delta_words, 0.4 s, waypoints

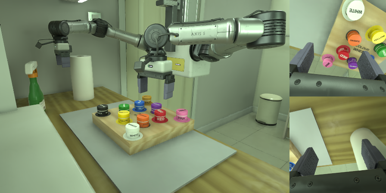R -422 128 992, 0 100 0, -59 0 81, 94. L 35 168 606, 0 100 0, -76 0 65, 94. Base. Camera 366, 0 29 96, 100 -1 0

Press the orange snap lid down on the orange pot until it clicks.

done
